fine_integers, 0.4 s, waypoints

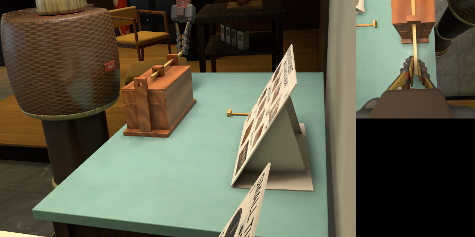R 304 380 970, 4 -36 -93, -99 -13 0, 9. Base. Camera 1029 -1159 1313, -42 84 -35, 90 42 -9
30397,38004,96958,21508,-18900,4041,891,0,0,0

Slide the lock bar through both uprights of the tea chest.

30967,34140,96958,21475,-18886,4155,0,-7,0,1
